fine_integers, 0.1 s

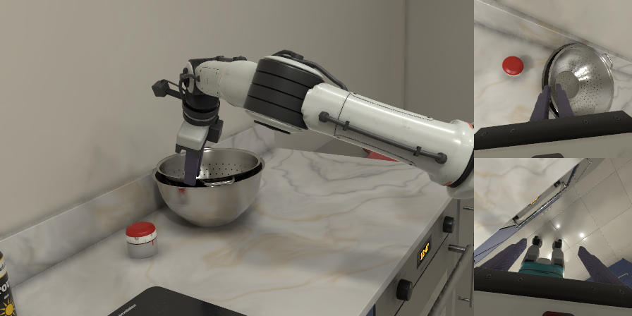R 371 -31 294, 0 0 -100, 0 -100 0, 128. L 575 608 146, 49 12 -86, 81 -43 40, 16. Camera -485 675 507, 94 -15 -30, -18 -98 -8
37123,-3114,29401,-31413,-3,2,12800,57516,60798,14569,24124,15650,7461,1605

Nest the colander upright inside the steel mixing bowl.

37133,-3137,29402,-31411,-3,3,12800,57554,60731,14593,24127,15643,7456,2086
